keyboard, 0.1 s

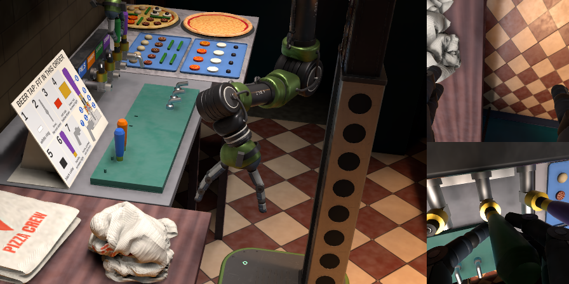R -299 793 2120, 4 97 22, 17 -23 96, 16, tips 0 -17 145, 12 17 146, -12 16 147. L 89 827 1180, -12 98 -15, 99 10 -13, 126, tips 0 75 145, 12 -74 147, -12 -74 147. Base. Camera 994, 3 50 87, 100 -6 0

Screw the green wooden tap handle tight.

R> w1 e11 x15
